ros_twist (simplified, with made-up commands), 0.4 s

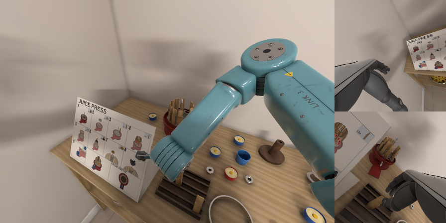R 364 -163 993, 0 0 -100, 67 -75 1, 17, tips 15 31 124, 21 63 125, 4 63 125. L 430 387 1267, 0 0 -100, -100 0 0, 96, tips 15 12 123, 21 -106 124, 4 -106 125. Base. Head -20 37. Camera 132 -30 1428, 75 -27 -60, -34 -94 0

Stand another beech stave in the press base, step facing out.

right_twist: {linear: {x: 0.000, y: 0.000, z: -0.014}, angular: {x: 0.00, y: 0.00, z: 0.00}}
right_gripper: {position: 0.017}
right_thumb: {thumb_x: 0.000, thumb_y: 0.000, thumb_z: 0.000}
right_index: {index_x: 0.000, index_y: 0.000, index_z: 0.000}
right_middle: {middle_x: 0.000, middle_y: 0.000, middle_z: 0.000}
left_twist: {linear: {x: 0.000, y: 0.000, z: 0.000}, angular: {x: 0.00, y: 0.00, z: 0.00}}
left_gripper: {position: 0.096}
left_thumb: {thumb_x: 0.000, thumb_y: 0.000, thumb_z: 0.000}
left_index: {index_x: 0.000, index_y: 0.000, index_z: 0.000}
left_middle: {middle_x: 0.000, middle_y: 0.000, middle_z: 0.000}
cmd_vel: {linear: {x: 0.000, y: 0.000}, angular: {z: 0.000}}
head: {pan: 0.00, tilt: 0.00}
